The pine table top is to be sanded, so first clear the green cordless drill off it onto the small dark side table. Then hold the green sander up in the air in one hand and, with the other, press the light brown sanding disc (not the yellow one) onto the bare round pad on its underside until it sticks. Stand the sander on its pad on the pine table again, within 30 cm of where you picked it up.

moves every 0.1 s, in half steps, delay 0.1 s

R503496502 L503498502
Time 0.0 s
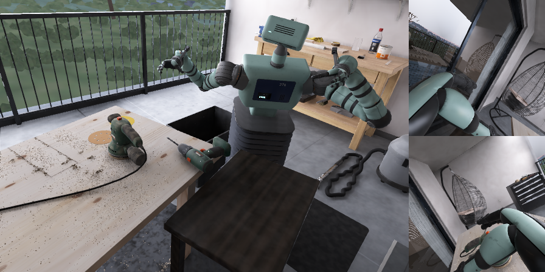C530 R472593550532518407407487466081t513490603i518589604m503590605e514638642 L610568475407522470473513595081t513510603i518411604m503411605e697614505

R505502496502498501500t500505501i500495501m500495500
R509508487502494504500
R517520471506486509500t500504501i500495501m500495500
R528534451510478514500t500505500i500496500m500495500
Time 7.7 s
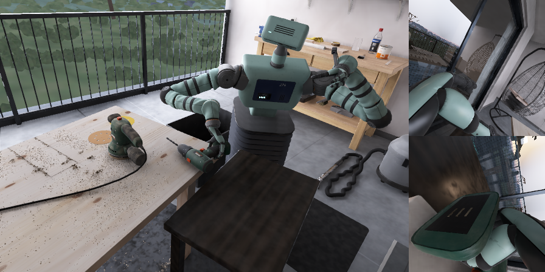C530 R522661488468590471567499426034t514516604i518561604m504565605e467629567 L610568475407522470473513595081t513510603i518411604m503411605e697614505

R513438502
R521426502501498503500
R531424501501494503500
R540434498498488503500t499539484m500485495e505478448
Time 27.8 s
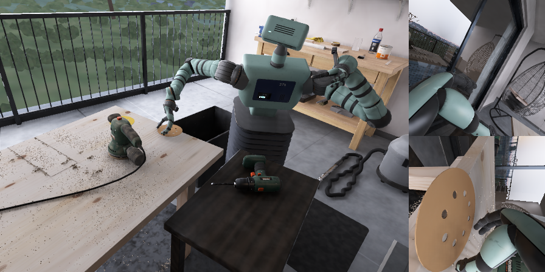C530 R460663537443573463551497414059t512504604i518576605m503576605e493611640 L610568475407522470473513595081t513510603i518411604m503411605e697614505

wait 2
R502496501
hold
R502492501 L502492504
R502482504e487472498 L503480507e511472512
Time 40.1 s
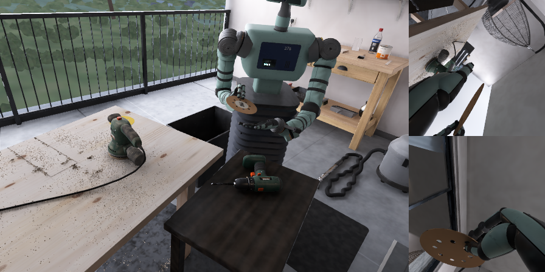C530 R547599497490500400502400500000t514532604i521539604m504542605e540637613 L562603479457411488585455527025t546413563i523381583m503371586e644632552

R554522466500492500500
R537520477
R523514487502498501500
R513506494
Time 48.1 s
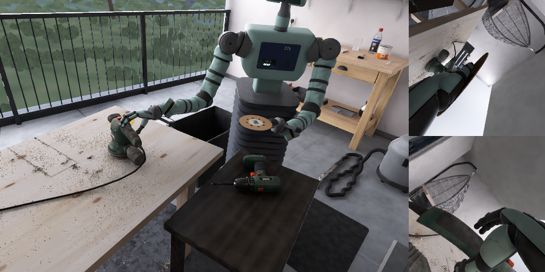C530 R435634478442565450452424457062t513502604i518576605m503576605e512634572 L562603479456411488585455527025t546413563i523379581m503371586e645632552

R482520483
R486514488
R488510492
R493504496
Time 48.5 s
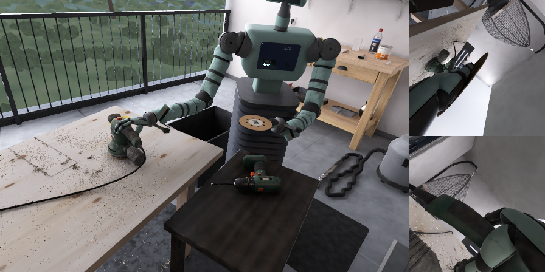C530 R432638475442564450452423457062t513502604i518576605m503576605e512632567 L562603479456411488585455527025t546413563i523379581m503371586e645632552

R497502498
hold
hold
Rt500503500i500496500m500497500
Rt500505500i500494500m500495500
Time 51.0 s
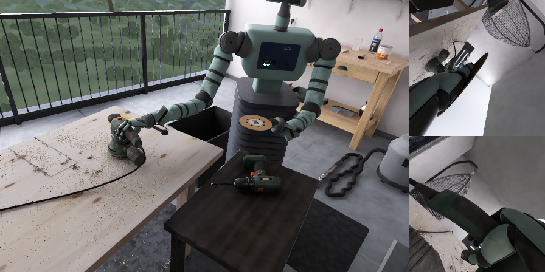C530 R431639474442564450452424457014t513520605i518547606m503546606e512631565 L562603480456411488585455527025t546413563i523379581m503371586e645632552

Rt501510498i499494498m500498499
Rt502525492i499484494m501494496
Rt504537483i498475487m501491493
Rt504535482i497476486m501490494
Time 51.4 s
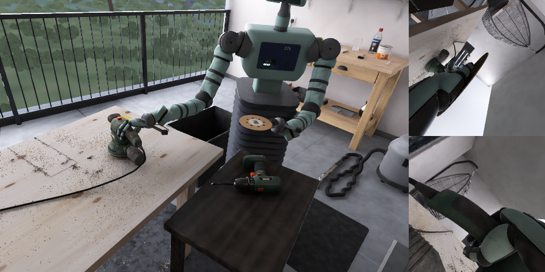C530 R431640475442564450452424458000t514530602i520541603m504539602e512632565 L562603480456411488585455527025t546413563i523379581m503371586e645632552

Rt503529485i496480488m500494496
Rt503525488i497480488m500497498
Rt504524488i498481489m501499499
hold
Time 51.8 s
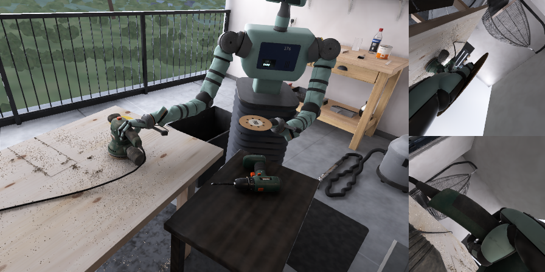C530 R430640474442564449452423458000t513533600i518540602m504536600e512632565 L562603479456411488585455527025t546413563i523379581m503371586e645632552

hold
R503490502504502501500
R503486502507504504500
R503480502509506508500
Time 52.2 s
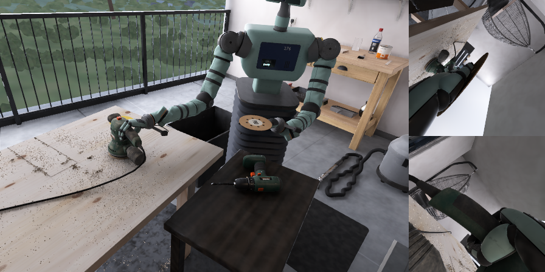C530 R430639475439563451454422457000t513533600i517540602m505537600e514632564 L562603479456411488585455527025t546413563i523379581m503371586e645632552

R503474502512508515500i498480488
R504468501516510520500
R506468502517512521500e514494476
R508460503519512522500e508494481
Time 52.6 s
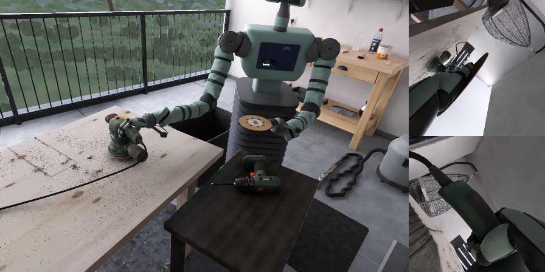C530 R429636475428557461462420453000t516533601i517540602m505536600e518631559 L562603479456411488585455527025t546413563i523379581m503371586e645632552

R507460504518512524500e503494485
R508456503516510523500t498526487e498494489
R513452502516506520500e488496499
R523442501513500513500e483500511
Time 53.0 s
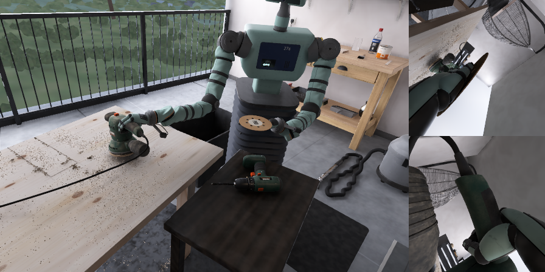C530 R430628476417548473471420448000t521532601i517540602m505535599e519631558 L562603479456411488585455527025t546413563i523379581m503371586e645632552

R533432500509496508500t494526487i498481489e484502513
R543422497505492503500e481502514
R547416495503490502500e476498515 L505496503
R548414496503488502500t493526487 L503496502
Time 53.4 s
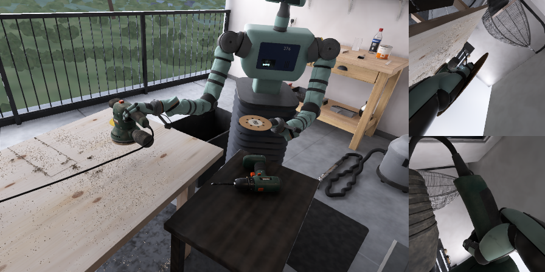C530 R437613474416546470476420445000t520532601i517540602m505535599e517632562 L562603479456411488585455527025t546413563i523379581m503371586e645632552

R549414499504488501500 L499496502500498500500e497494491
R550416500503488499500 L491496499500496500500e492494487
R554418498503488499500 L486496496501496503500e482492488
R563426496504488501500t493526487 L481496492501494503500e476488486
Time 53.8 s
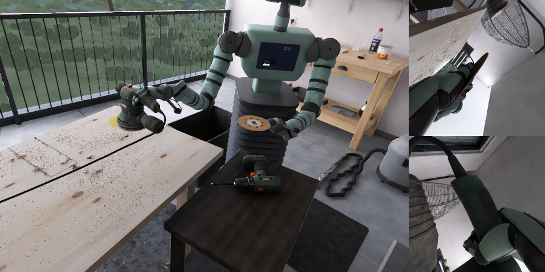C530 R446599473419546464480420443000t519532601i517540602m505535599e514631563 L560603478457411488585455529025t546413563i523379581m503371586e645632551

R573432495503486502500 L478496490499492502500e472484484
R580442495503486502500 L475496491499492502500e469484485
R587448495504486501500 L475494491499492502500e468484483
R591450493503484499500t493526487 L478496490500492500500e468484486
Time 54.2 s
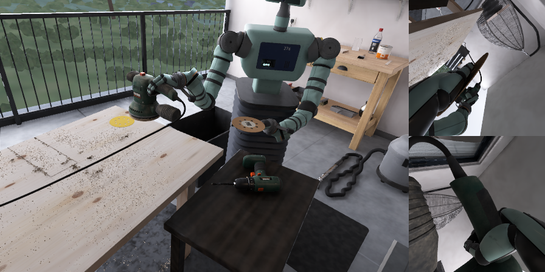C530 R464586471423545456487420441000t518532601i517540602m505535599e516631559 L553603475459410486583457535025t546413563i523379581m503371586e638629548

R594450493503484499500 L481496492500492500500e472482488
R593452494504484501500 L488496497e481486490
R593450494503484502500 L494494501500498500500e488490489
R593450494503484502500t493526487e509488472 L498494503e493494493
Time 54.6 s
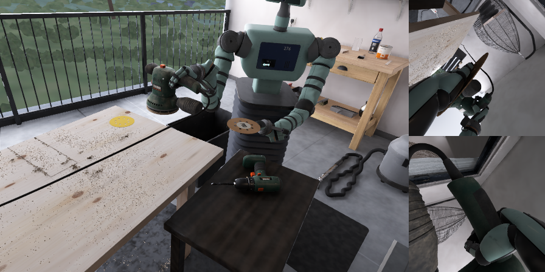C530 R484577468428545447493420440000t516532601i517540602m505535599e523630554 L549603473460410484582457538025t546413563i523379581m503371586e634626546

R593452494504484501500e500484471 L502494504e494494494
R590462495507484500500e499484473 Le495496497
R588470494507484500500e500488474
R585480494504488501500e510492478
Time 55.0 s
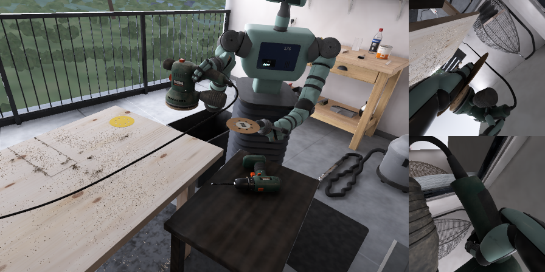C530 R503571466434546440500421439000t516532601i517540602m505535599e524627549 L549603473460410484582457538025t546413563i523379581m503371586e634626546

R583488495504490501500e508494484
R582492492504490501500t493526487e506494484
R581494494503490502500e504492483
R583496495503490502500e504490483
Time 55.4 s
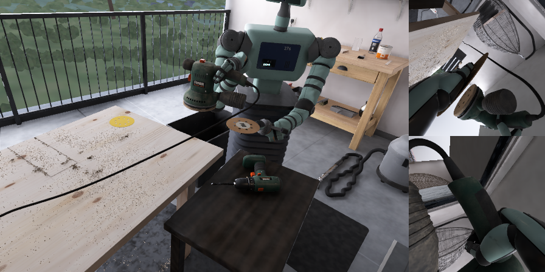C530 R518571463438546436503421439000t515532601i517540602m505535599e526626547 L549603473460410484582457538025t546413563i523379581m503371586e633626546

R583496495504490501500e504488479
R583494495504490501500e508486477
R583494495504490501500e510486473
R584494493504490501500e513484473
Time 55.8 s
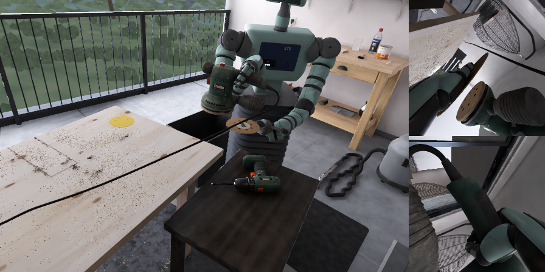C530 R538572461443546432507420440000t515532601i517540602m505535599e528623542 L549603473460410484582457538025t546413563i523379581m503371586e634626546

R583496495505490503500t493526487e510482473
R574494496505492503500e509480472
R564494497504492501500e507480476
R548494500e505486482
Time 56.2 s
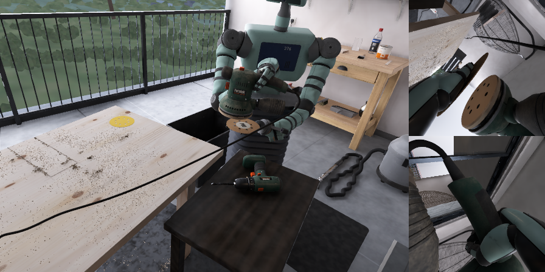C530 R554573458447546429510420440000t514531601i517540602m505535599e530620537 L549603473460410484582457538025t546413563i523379581m503371586e633626546

R529492503503496502500e507492490
R516490506e504498493
R508490506505498503500
hold
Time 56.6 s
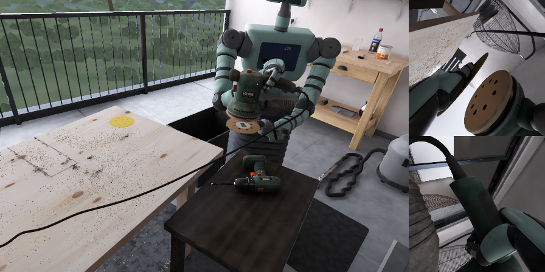C530 R557573458448546428511421440000t514531601i517539602m505535599e532619536 L549603473460410484582457538025t546413563i523379581m503371586e633626546

hold
hold
hold
L506494506
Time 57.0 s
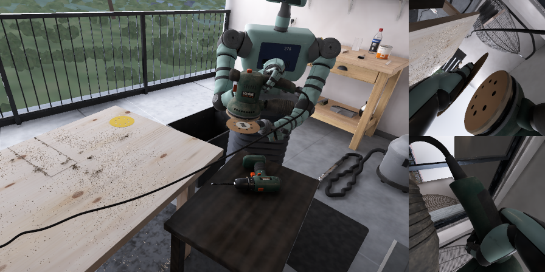C530 R557573458448546429511421440000t514531601i517539602m505535599e532619536 L549603473460410484582457538025t546413563i523379581m503371586e633626546

hold
hold
L504494505
hold
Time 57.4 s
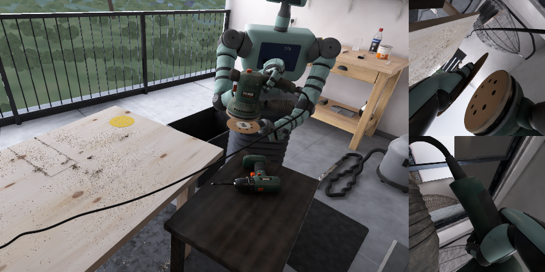C530 R557573458448546429511421440000t514531601i517539602m505535599e532619536 L549603473460410484582457538025t546413563i523379581m503371586e634626546

hold
R504490505503502502500 L502492504
R502490504503506502500e495490489 L501490503501500503500e499494490
R502490501502510504500e495482482 L501484503502500504500e501494488
R501490498502516504500e508484484 L498480503503500502500e501494488
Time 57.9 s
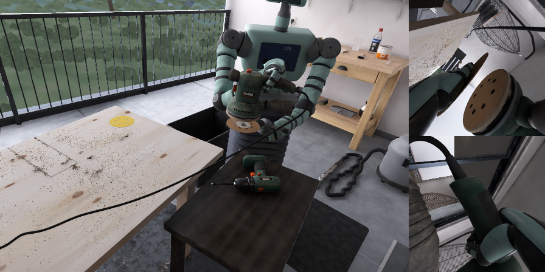C530 R557574457445546430509421440000t514531601i517539602m505535599e531617534 L549602473461409483582457538025t546413563i523379581m503371586e634626545

R501490496503522502500 L496480502e498492489
R501488496505524503500 L497480501502500501500e495492489
R499488497504522505500 L499484502e496494492
R499490497502518504500 L499488504502500501500e496494495
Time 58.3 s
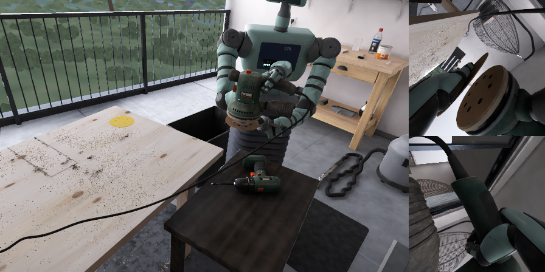C530 R555573455434546440500421439000t514531601i517539602m505535599e537615531 L547598472462409481583458537025t546413563i523379581m503371586e634625544

R501490498503512502500
R502490501503508502500
hold
Ri498483490
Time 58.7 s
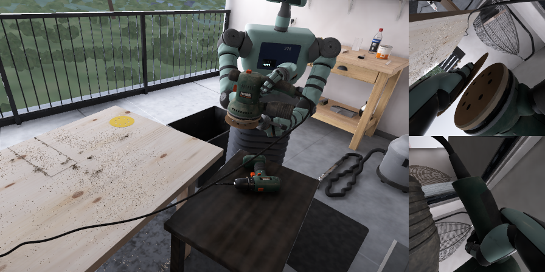C530 R554573454429546446495420440000t515531601i517539602m505535599e539614531 L547598472462410481583457536025t546413563i523379581m503371586e634625544

R506490506505500503500
hold
R506490506505500503500
hold
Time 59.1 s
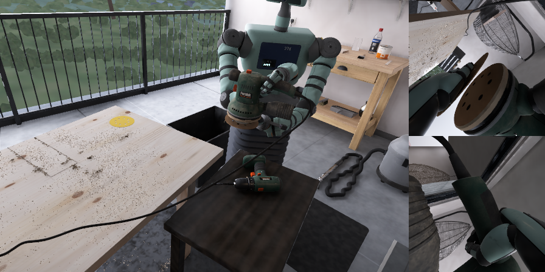C530 R554573454429545446495420440000t515531601i517539602m505535599e539614531 L547598472462410481583457536025t546413563i523379581m503371586e634625544

hold
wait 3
L505490503
L505484503
L505478503499500497500
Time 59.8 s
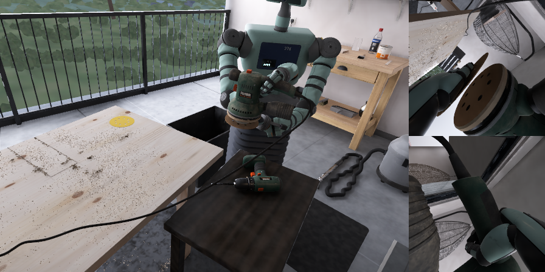C530 R554573454429545446495421439000t515531601i517539602m505535599e540614531 L547597472462410481583457536025t546413563i523379581m503371586e634625544

L505476503
L505474503501500498500
L505474503501500498500
L505474503
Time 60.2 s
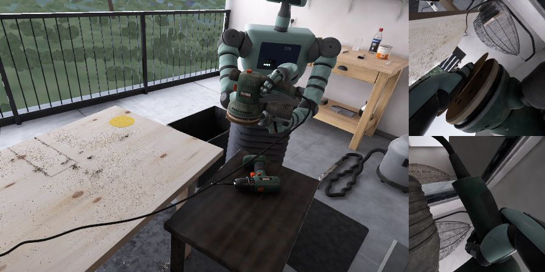C530 R554573454429545446495421439000t515531601i517539602m505535599e540614531 L547593472460411480582455536025t546413563i523379581m503371586e637625542

L505476503
L505476503
L502472504i500501501m501501501
L502470504t502501500
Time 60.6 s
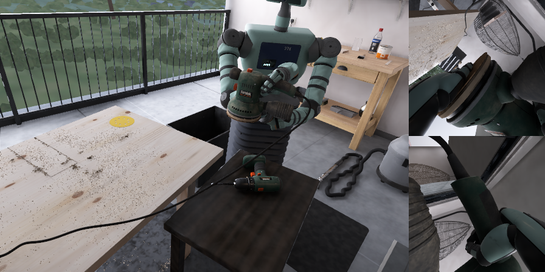C530 R555573454429545447495421440000t514532601i517539602m505535599e540614530 L548589472460411479582455536025t545412562i522378580m503370584e638624541

R501498506505500503500 L503466502
L503466502t504502501i501502502
Rt493524488 L503468502t504503502i501503503m502502503
Lt505503503
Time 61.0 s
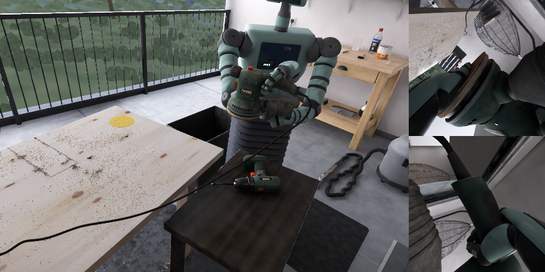C530 R555572454429546447494421439000t513533601i518540602m505535599e541613530 L547587472460411478582455535025t544411561i521378579m503370584e638624540

Lt506504503i502503503m502503504
L504474501t506504503m502503503
Lt507504503i502503504m503502503
Lt507505503i502503505m503503503
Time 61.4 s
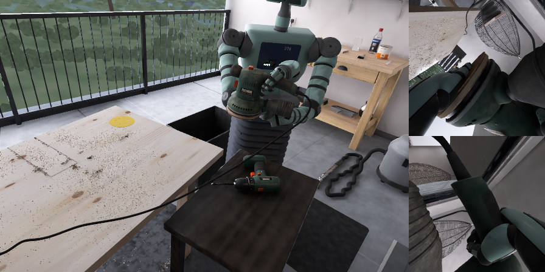C530 R555572454429546448494421438000t513533601i518540602m505536599e541613530 L547587472461411477582455534025t544411561i522378579m503370584e638624540

L503478502t508505504i502504505m503504504
L503486502t506505504m502502503e504490483
L503498502m501504504
L503508502t508505503
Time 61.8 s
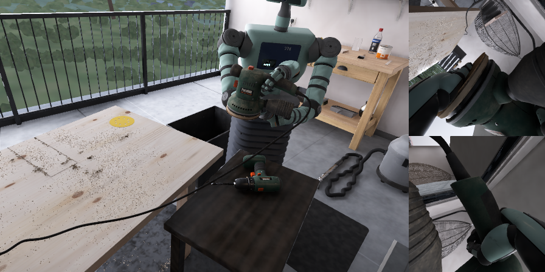C530 R555572455429546448494421438000t513533601i518540602m505535599e541613530 L547588472461411478582455534025t545412562i523379581m505371585e638624540

L503520502i501503504
L502530504m499502502
L503534507t502501500m499502502
Rt494526486 L503530507t497497498i499498498m499498499
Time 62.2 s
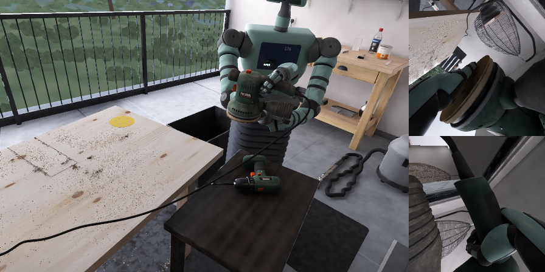C530 R554574454428545447495421439000t513531602i517539602m505535599e540614531 L547594472460411480582455536026t552416565i524382584m505374588e637625542

L504520505t495496498m499498498
L504510505i499499499m499498497
Li499499499
L502498504m500501500
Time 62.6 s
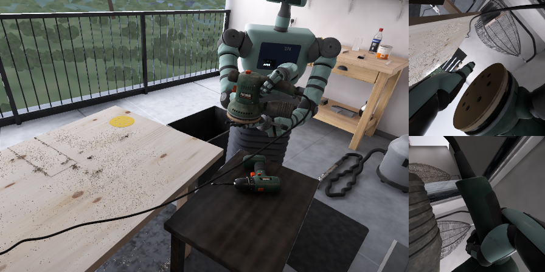C530 R554573454428545447495421439000t513531601i517538602m504535599e540614531 L547599472460411480582455536024t547413563i523380583m504373589e636625543

Lm500501500
Lm500497496
Li500500499
R503490507 L506494506
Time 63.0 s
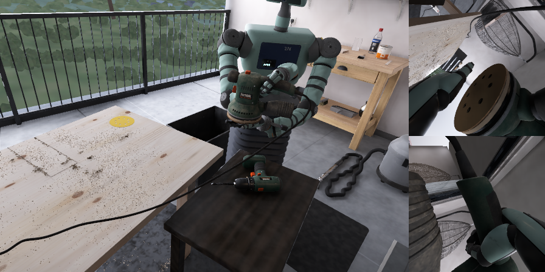C530 R554573454428545447495421439000t513531601i517538602m504534599e540614531 L547599472460411480582455536023t547413563i522380582m504376591e636625543

R494492508503500502500 L512496508500498500500
R482494509 L522498510500496500500i500501500
R462498513502502504500 L537498517500492500500i500501500
R447500518502504504500 L547498524499490502500i501497497m500501500
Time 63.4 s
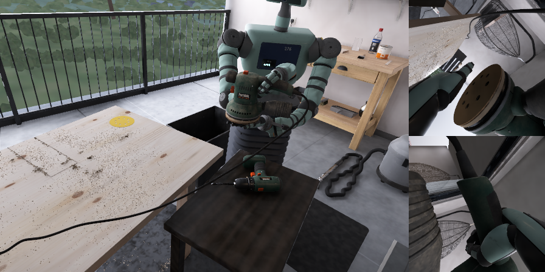C530 R550574455428545447495421439000t513531601i517538602m504534599e536616532 L550599473460411479581455538022t547413563i522383585m504374589e639628546

R436502520502504504500 L556500528497488501500m500497497
R428502522502504504500e436512525 L562500529497486501500
R426504521499504504500e432510527 L564502530499486502500i500500499
R425506520499506504500e439510531 L564502530499486502500i500500499m500500499
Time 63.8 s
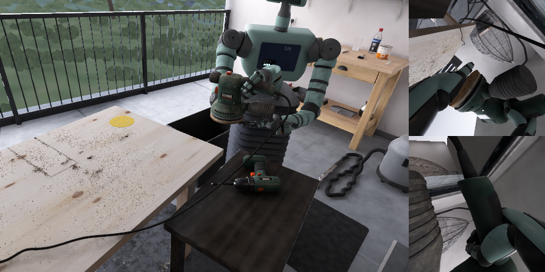C530 R537576458426544448494420441000t513531601i517538601m504534599e526618536 L561600477462411476577455545024t547413563i523380583m504373589e646633554

R425510520502506504500e442510533 L565502529499486502500m500500499e519522558
R426514521503506502500e442506536 L568502528499486502500i500501500e510520564
R426520521502506504500t494528486i498485492e444506542 L567502530499486502500i500497496m500501500e511516563
R427526519502506504500e447506544 L565502529498486503500m500497496
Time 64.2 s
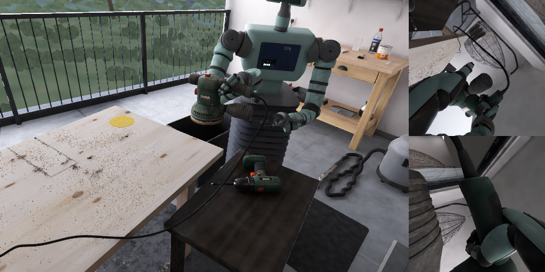C530 R516582462424542450493418443000t513530601i517538601m504534599e509621548 L577602484465411471571454554022t547413563i522383586m504374590e653639571

R427532519503508502500e450504546 L565502529498486503500
R427536516505508503500e455500547 L565502529499486502500
R427538516505508503500e456498548 L568502528499486502500
R427538519503506502500e460496546 L564502526499486502500i500501500
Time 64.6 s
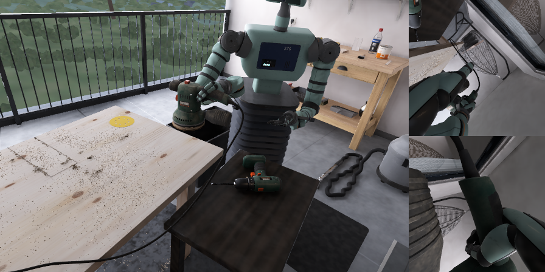C530 R498591465421541454491418443000t513530602i517538602m504534599e499622559 L591603490468411467565454561023t547413563i522382584m504374589e658640583

R427536519503506502500e462494542 L556502525499488502500i500498497
R427536516503508502500e465490539 L548502522499490502500
R427536516504506501500e470490535 L535500516499494502500
R428536517504506501500e471488533 L522498510499496502500
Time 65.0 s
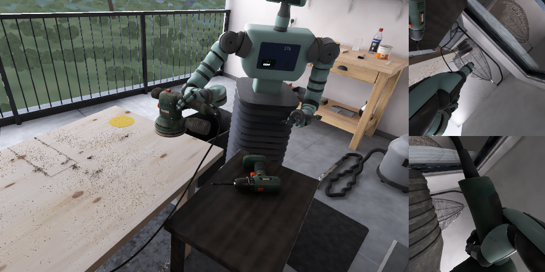C530 R481602468419541458488418444000t513530602i517538602m504534599e492621569 L602604494471411465559454566022t547413563i522382585m504374589e661640592

R428536517503506502500e474488528
R431536517503506502500e477488523
R438540517505506503500e482488519
R447540515e487490513
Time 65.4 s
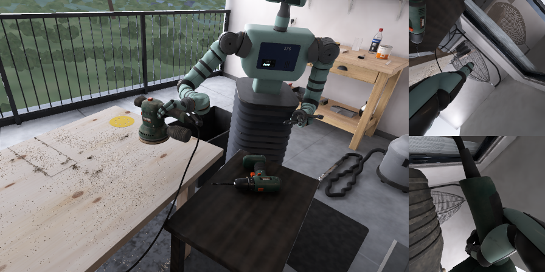C530 R464613471417541461485418444000t513530602i517538602m504534599e487619575 L603604495472411465559455567022t547413563i522382585m504374589e661640593

R458540513504502501500e492494509
R465542513e494496506 L505498503
R472540510e496498502
R477538509e499500497
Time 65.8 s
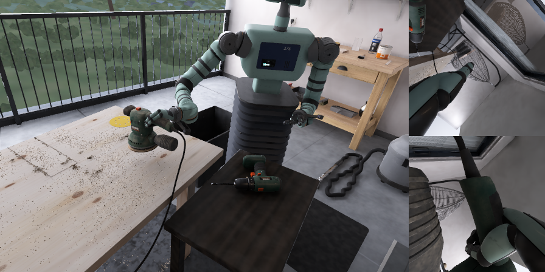C530 R453625473417541463485418444000t513530602i517538602m504534599e486619578 L603604495472411465559455567022t547413563i522382585m504374589e661640593

R484532509e501500496
R493524507e502500494
R500520507e503502492
R504516505e504502491
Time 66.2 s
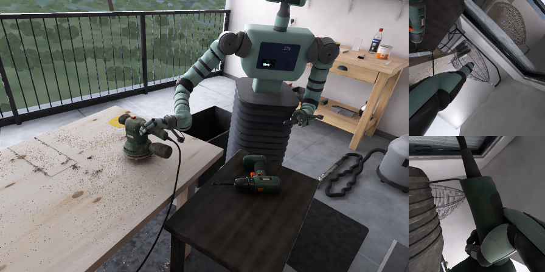C530 R449633474417541463485418444000t513530602i517538602m504534599e487619578 L603604495472411465559455567022t547413563i522382585m504374589e661640593

R505510503e504502491
R505506503e504502491
R502504504e503502492
R502502504e500500493
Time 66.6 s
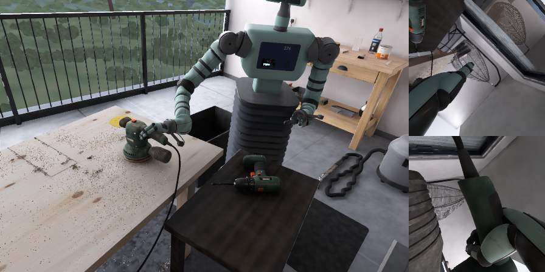C530 R450637474417541463485418444000t512530602i517538602m504534599e488620577 L603604495472411465559455567022t547413563i522382585m504374589e661640593

Re497498493
hold
hold
hold
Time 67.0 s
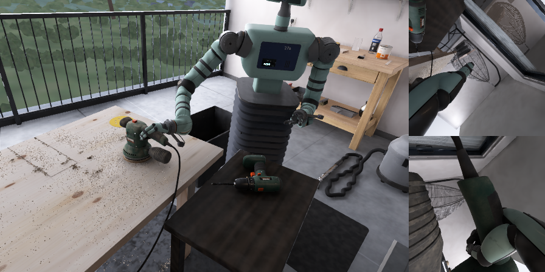C530 R450638474417541463485418444000t512531601i517539602m505535599e488620577 L603604495472411465559455567022t547413563i522382585m504374589e660640593

hold
L500498500
hold
L500498500
